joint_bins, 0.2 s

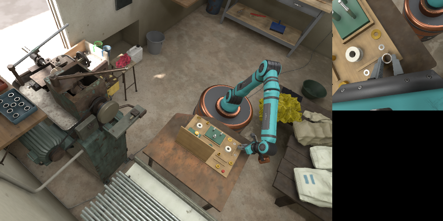R joints -7 15 98 -19 90 -37, 704 5 832, -33 -37 -87, -75 66 0, 24. Base. Camera 1450 -522 2077, -57 -4 -82, -26 96 13

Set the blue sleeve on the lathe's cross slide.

129 125 123 131 133 127 0 128 128 128
